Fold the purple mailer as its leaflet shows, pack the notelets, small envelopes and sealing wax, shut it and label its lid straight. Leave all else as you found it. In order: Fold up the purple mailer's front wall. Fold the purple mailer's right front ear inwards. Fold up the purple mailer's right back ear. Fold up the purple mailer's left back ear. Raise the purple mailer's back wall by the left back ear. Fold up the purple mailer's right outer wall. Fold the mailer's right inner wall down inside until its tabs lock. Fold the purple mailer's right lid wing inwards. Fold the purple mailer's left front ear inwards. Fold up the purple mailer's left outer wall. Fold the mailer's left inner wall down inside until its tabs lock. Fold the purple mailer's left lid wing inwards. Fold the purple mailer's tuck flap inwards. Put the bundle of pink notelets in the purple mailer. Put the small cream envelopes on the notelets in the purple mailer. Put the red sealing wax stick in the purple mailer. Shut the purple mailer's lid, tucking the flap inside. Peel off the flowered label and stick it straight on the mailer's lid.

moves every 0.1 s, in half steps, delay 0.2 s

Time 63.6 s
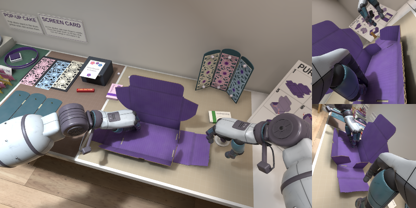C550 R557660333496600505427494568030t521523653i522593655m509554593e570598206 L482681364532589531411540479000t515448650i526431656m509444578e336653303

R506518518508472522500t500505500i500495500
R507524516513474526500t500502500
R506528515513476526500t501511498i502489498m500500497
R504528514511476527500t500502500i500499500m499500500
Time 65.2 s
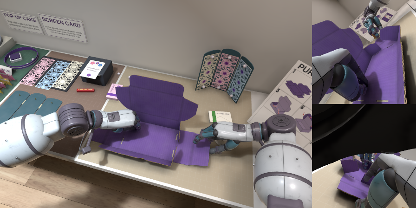C550 R549677341451587506417452529034t521520653i521596655m508554593e553622238 L482681364532590531411540479000t515448650i526431656m509444578e335653303

R487504497523516488500
R486506499523516488500
R492494501521514494500
R497480497516506505500
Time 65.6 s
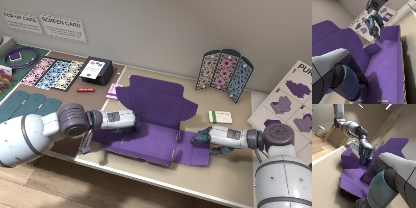C550 R546677341463589524416456532034t521520653i521596655m508554593e556623222 L482681364533589531411540479000t515448650i526431656m509444578e335653303

R503478497510500510500
R502490501504498508500
hold
hold
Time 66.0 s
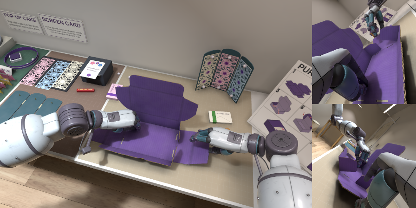C550 R545673340460586532418451530034t521520653i521596655m508554593e556623217 L482681364532589531411540479000t515448650i526431656m509444578e335653303

hold
R498490506497502495500
R492476509493504489500
R487464510492502488500
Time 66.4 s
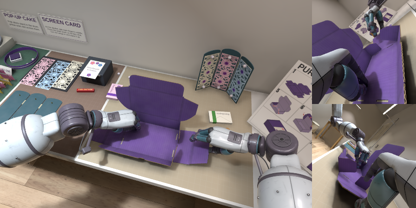C550 R545672341461586532418452531034t521520653i521596655m508554593e556623217 L482681364532590531411540479000t515448650i526431656m509444578e335653303

R481462510492498491500
R476456514491496492500e517472511
R467454515491494492500e517472517
R458452517491494492500
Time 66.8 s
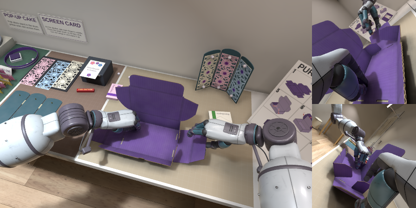C550 R541664342467591526414460533035t521520653i521596655m508554593e560618217 L482681364532589531411540479000t515448650i526431656m509444578e335653303

R448454519491492492500
R441460522489492491500
R437468523488490493500
R434478524488490493500
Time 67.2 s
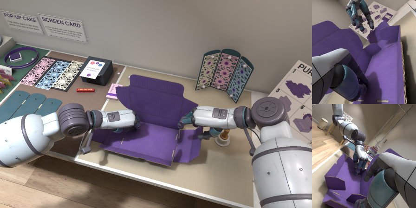C550 R530653345473594518410468531035t521520653i521596655m508554593e562614223 L482681364532589531411540479000t515448650i526431656m509444578e336653303

R441486522489492491500t500499500i500501500
R475490505491504492500t500495500i500505500
R518492491492518491500t500493500i500507500e520472475
R545492480492528488500
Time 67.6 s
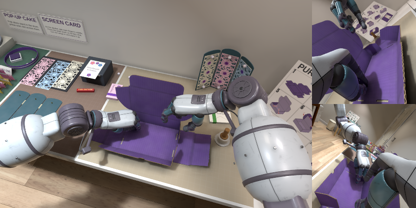C550 R519649348478597509407476530037t521519653i521598655m508554593e561613231 L482681364533589531411540479000t515448650i526431656m509444578e336653303

R550492477490530487500
R549492475490532487500
R549492475490534487500
R546496476492534488500
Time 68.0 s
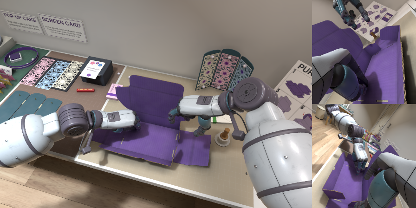C550 R529647343490599506414488550045t521513653i521603655m508554593e567605221 L482681364532589531411540479000t515448650i526431656m509444578e335653303

R543502476495534491500
R540506476497536495500
R536508475500536497500
R533508475501536498500
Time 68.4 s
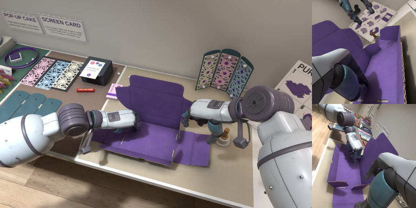C550 R538646337498600503430497571045t521513653i521603655m508554593e571596209 L482681364532589531411540479000t515448650i526431656m509444578e335653303

R533508475501536498500
R532512477501538498500
R529516477501538498500
R526520477504536495500
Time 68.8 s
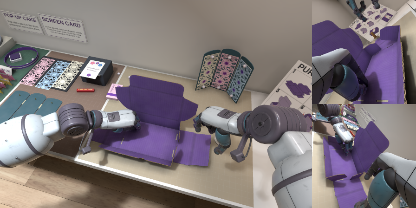C550 R545647331501600503451497587045t521513653i521603655m508554593e574585197 L482681364533589531411540479000t515448650i526431656m509444578e335653303

R523522478505534494500
R521528478508534491500
R518530481509534486500
R514534483510534485500
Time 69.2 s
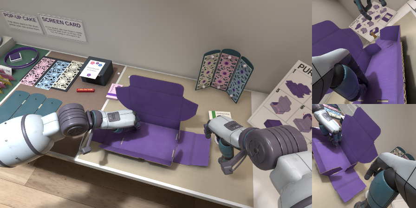C550 R550651326507600506476496597045t521513653i521603655m508554593e575574189 L482681364533589531411540479000t515448650i526431656m509444578e335653303

R511536486510532485500
R507540488510532485500
R504546493511532483500e493540499
R497558497512530482500e486574501
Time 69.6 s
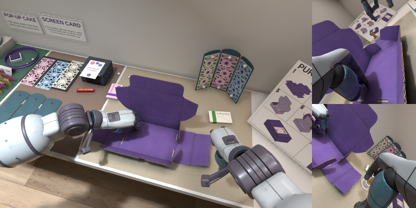C550 R553658322519598510498490599045t521513653i521603655m508554593e575572186 L482681364532589531411540479000t515448650i526431656m509444578e336653303

R489566501512528479500
R486566501511526480500
R489552504510520482500
R493532505
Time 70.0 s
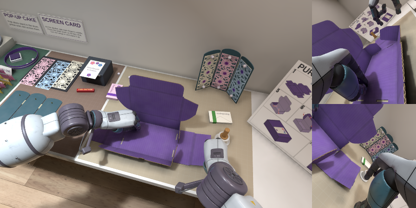C550 R551670321534593513516481597045t521513653i521603655m508554593e570591186 L482681364532589531411540479000t515448650i526431656m509444578e335653303

R497516503501504496500
hold
hold
R507502501494498513500
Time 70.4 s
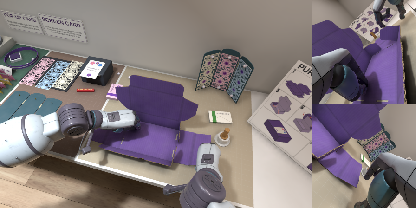C550 R551674321539591514520477595045t521513653i521603655m508554593e568599186 L482681364532589531411540479000t515448650i526431656m509444578e335653303

R514502499489496530500t500497500i500503500
R518498500488496537500
R518502500487498538500
R519502502487498538500
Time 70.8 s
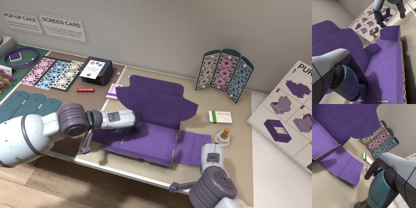C550 R552674320524597509521486597048t521511653i521605655m508554593e571590186 L482681364532589531411540479000t515448650i526431656m509444578e336653303

R519504502487498538500
R519504502491500539500
R519508502494500539500
R517512501495500540500
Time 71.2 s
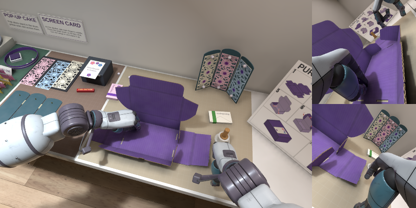C550 R554674319497600501522500597049t521510653i521606655m508554593e573582188 L482681364532589531411540479000t515448650i526431656m509444578e336653303

R514514501498500540500
R513518500502502538500
R510522500505502538500
R506524502507502539500
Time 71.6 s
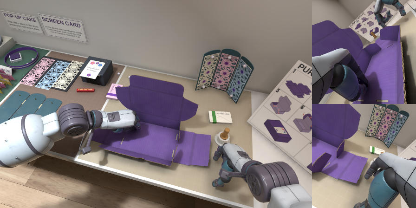C550 R556676319469595500522507597049t521510653i521606655m508554593e574580188 L482681364532589531411540479000t515448650i526431656m509444578e335653303

R505524504508504538500
R500524503508504538500
R495522503508502535500
R488518505507502532500
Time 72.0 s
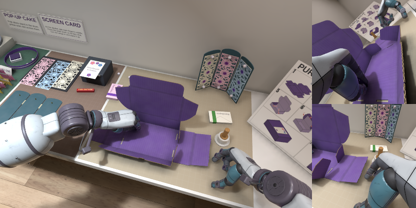C550 R556680319445583506522507597049t521510653i521606655m508554593e571589188 L482681364532589531411540479000t515448650i526431656m509444578e335653303

R481514508506502531500
R470514509506502528500e480550502
R463512511504502524500
R456508513500500518500
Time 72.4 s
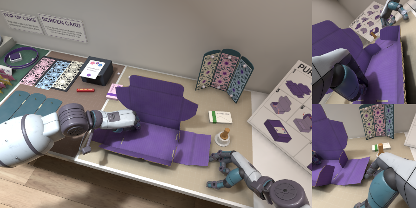C550 R551682320428569512523506597049t521510653i522606655m508554593e567601187 L482681364532589531411540479000t515448650i526431656m509444578e336653303

R455506514500498513500
R453504516499498504500
R452500515497500497500
R455490514495500488500
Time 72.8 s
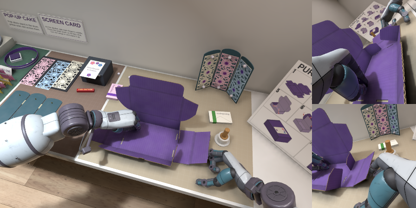C550 R542682322423562514522506597049t521510653i522606655m508554593e564606187 L482681364532589531411540479000t515448650i526431656m509444578e336653303

R460482514493498476500
R467474512491496470500
R468472510493498468500
R468474510495498468500
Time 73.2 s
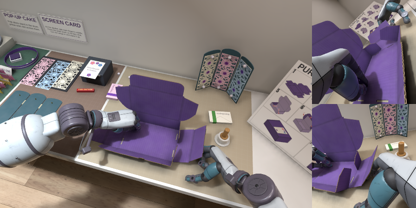C550 R533678325435575509522507597049t521510653i521606655m508554593e570595190 L482681364532589531411540479000t515448650i526431656m509444578e336653303

R470478509497498469500e516454518
R471484510496500471500e510474516
R473486511495500468500
R471492510497500466500
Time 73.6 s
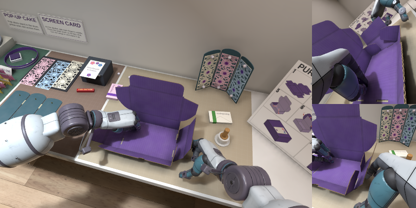C550 R528674326450587507523505597049t521510653i521606655m508554593e573585193 L482681364532589531411540479000t515448650i526431656m509444578e336653303

R475496508498502465500i501499500
R481500508500504469500
R491502508501504483500
hold
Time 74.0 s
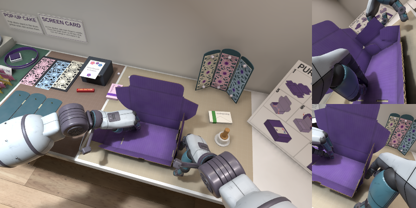C550 R523673327472596506525501597049t521510653i521606654m508554593e572590195 L482681364532589531411540479000t515448650i526431656m509444578e336653303

hold
R502500501509500489500
R500494500519500480500
R497492495525502476500
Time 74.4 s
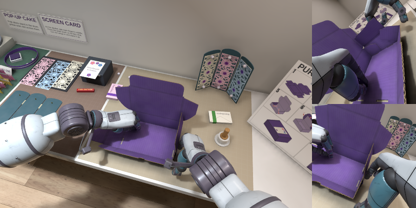C550 R523672327477597509526497596049t521510653i522605654m508554593e572591195 L482681364532590531411540479000t515448650i526431656m509444578e335653303

R495494493526504477500i500501500
R492496494526506477500
R492496494525506476500
R491496495525508476500
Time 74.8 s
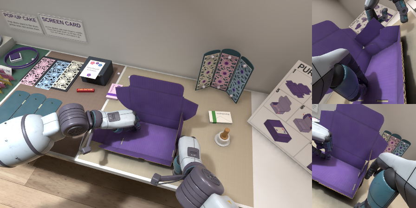C550 R522670326497595530526472592049t521510653i521606654m508554593e570593189 L482681364532589531411540479000t515448650i526431656m509444578e335653303

R491496495523510478500
R488498495522514477500e468562479
R487498497522518477500e460576483
R484500497523522478500e449592484
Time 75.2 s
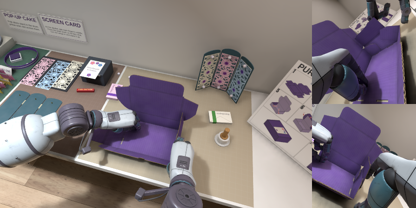C550 R521668325513589543526455585049t521510653i521606654m508554593e565604184 L482681364532589531411540479000t515448650i526431656m509444578e335653303

R478504498523524478500
R477502502519520477500
R478504508512516482500
R487504525
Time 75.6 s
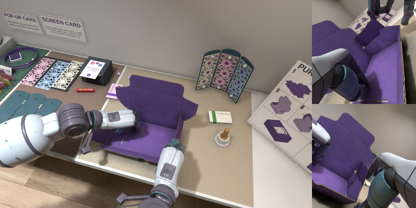C550 R518667325534578553529438573049t521510653i521606654m508554593e553623181 L482681364532589531411540479000t515448650i526431656m509444578e335653303

R494502545499498502500
R506498556491488505500e517490542
R510498557485484509500i500500501e532472547
R505498541483482504500
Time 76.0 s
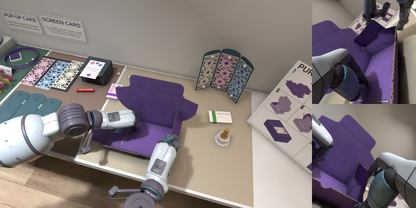C550 R516667332535577553528437573050t521510653i521606654m508554593e550629187 L482681364532589531411540479000t515448650i526431656m509444578e336653303

R498504522481480498500
R494506513481478495500t501502501i500501500
R494510513477476497500t501507501i501497500m500500498
R494510513474478500500t501508500m500500497 L501522506
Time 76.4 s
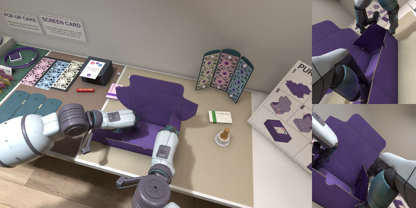C550 R516667338529583547517447583050t521509653i521606655m508554593e557621193 L482681364532589531411540479000t515448650i526431656m509444578e336653303

R496512515470480502500i501497500m500500496 L501518506
R499512514469482506500t501506500i501497500m500500496
R501512514468484510500t501506500i500497500m500500497 L500518503
R504512511467488512500t501507500i500496500m500500497
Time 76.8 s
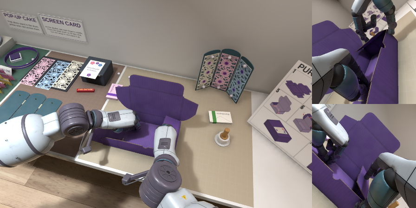C550 R514669339522592534504465593045t520514653i522604655m508554589e563613200 L482681365532590531411539479000t515448650i526431656m509444578e336653303

R504512511470492512500m500500497
R504510508481496508500t501505500i501498500m500500496
Rt500503500i500500499
Rt500502500i500502500m500500499
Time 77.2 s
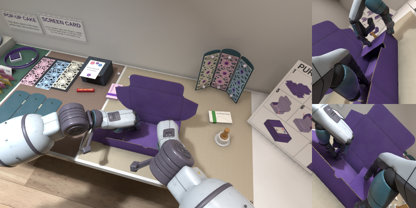C550 R515670340514598517500483599043t521515653i521602655m508554585e566607207 L482681365532590531411539479000t515448650i526431656m509444578e336653303

Ri500502500m500500502
Rt500501500i500502500m500500503
R503506503497496500500m500500504 Lt508483494i503525489m500500501
R505506497496488502500i500502500m500500504 Lt508479492i504529487
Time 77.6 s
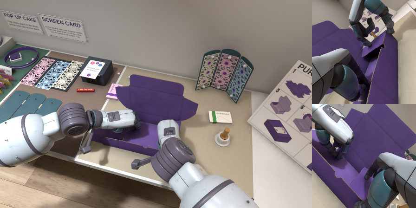C550 R515670340514598516500484599044t521514653i521603655m508554585e566607208 L482681365532590531411540479000t515448650i526431656m509444578e336653303

R508506494495482503500t500501500 Lt508478492
R509504492493480505500i500499500m500500502 L500518500497502500500
R509506492492476506500t500496500i500499500 L500518503
R512506492488470505500t500495500i500499500m500500504
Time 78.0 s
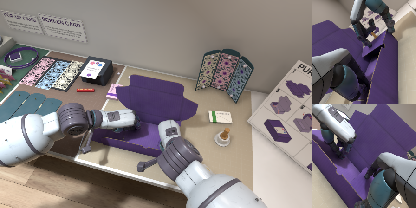C550 R515670338511598515489487598045t521515653i521607655m508554589e569602207 L482681364532590530411540479000t515448650i526432655m509444579e335653303

R514502493485466506500i501499500
R515502497485464506500
R516502500488462505500i501497500
R516504505489462504500
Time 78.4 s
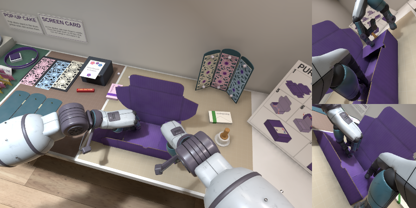C550 R517670336504600508467494594050t521510653i521607654m508554593e572593208 L482681364532590530411539478000t515448650i526432655m509444579e336653303

R514504511489460501500t500503500i500496500
R512504520489460501500m500500499
R509504523492460501500t501511500i501490500m500500497
R508504525496460502500t501520498i502481499m500499496
